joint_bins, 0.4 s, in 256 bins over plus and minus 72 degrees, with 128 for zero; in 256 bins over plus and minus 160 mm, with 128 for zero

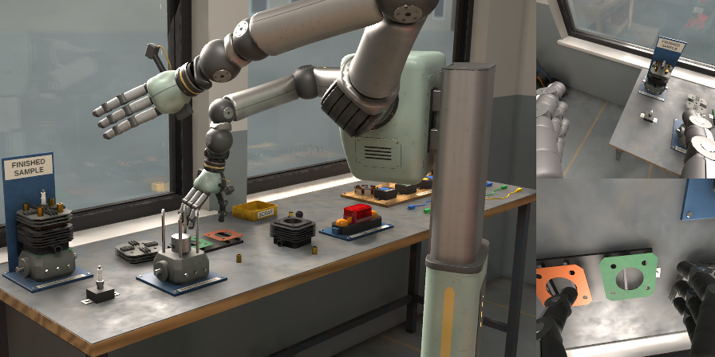R joints 88 31 -104 87 -67 -9 78, 611 -163 100, 19 3 -98, 38 92 10, 113, tips 0 -66 146, 23 64 147, 0 64 147, -23 64 147. L joints 40 138 -40 141 -12 -1 -145, 470 422 469, 86 -7 -50, -8 -100 0, 126, tips 0 76 145, 23 -74 147, 0 -74 147, -23 -74 147. Torso joints 767. Base. Camera -298 1612 661, 36 -91 -22, -93 -38 1

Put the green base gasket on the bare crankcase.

130 103 108 85 130 161 115 232 128 126 126 128 130 127 128 130 127 128 130 127 128 129 128 128 128 128 128 255 128 128 128 128 128 128 128 128 128 128 128 128 127 128 128 128
